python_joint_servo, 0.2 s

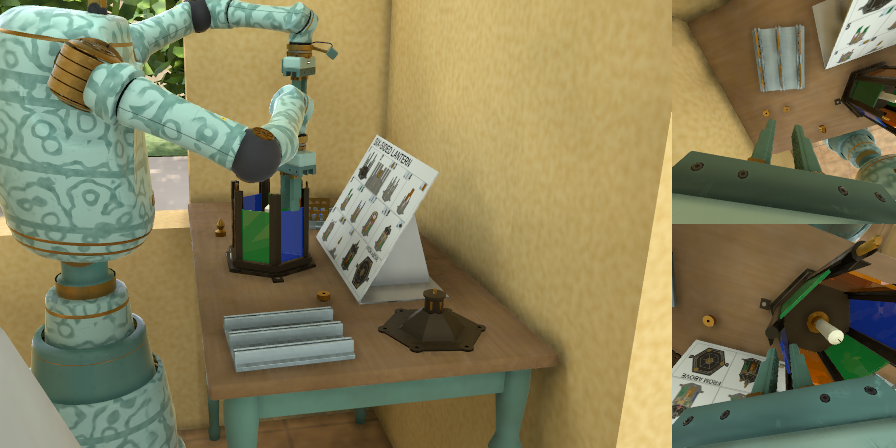R joints 71 22 -72 102 113 -127 -92, 442 -70 934, -1 0 -100, -50 87 0, 17. L joints 125 46 -117 86 143 -104 35, 525 309 1101, -1 0 -100, -53 -85 1, 24. Torso joints 340. Base. Camera 206 -1505 1336, 22 93 -29, 97 -22 2
right.servo_j([1.237, 0.391, -1.261, 1.775, 1.970, -2.209, -1.603])
right.gripper.move(0.017)
left.servo_j([2.188, 0.811, -2.045, 1.506, 2.493, -1.822, 0.610])
left.gripper.move(0.024)
torso.move(0.340)
base.move(0.000, 0.000, 0.000)

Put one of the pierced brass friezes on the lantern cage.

right.servo_j([1.378, 0.426, -1.280, 1.813, 2.135, -2.238, -1.509])
left.servo_j([2.070, 0.787, -2.043, 1.528, 2.358, -1.668, 0.662])
